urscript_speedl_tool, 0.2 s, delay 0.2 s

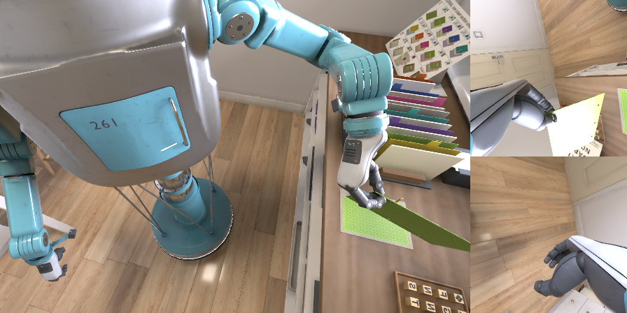R -614 845 116, -37 84 40, 9 46 -88, 40, tips 15 19 125, 21 74 125, 4 75 126. L 273 394 170, 71 64 -31, 61 -33 72, 0, tips 14 -41 124, 19 -52 125, 3 -52 124. Base. Camera 1464, 0 84 55, 100 0 0

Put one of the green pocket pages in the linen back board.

speedl(in_tool([0.000, 0.000, 0.000, 0.00, 0.00, 0.00]), a=5) # right
rq_move(147) # right
set_thumb([0.000, 0.000, 0.000]) # right
set_index([0.000, 0.000, 0.000]) # right
set_middle([0.000, 0.000, 0.000]) # right
speedl(in_tool([0.089, -0.070, 0.109, -0.49, 0.21, 0.45]), a=5) # left
rq_move(255) # left
set_thumb([0.000, 0.000, 0.000]) # left
set_index([0.000, 0.000, 0.000]) # left
set_middle([0.000, 0.000, 0.000]) # left
set_base([0.000, 0.000, 0.00])
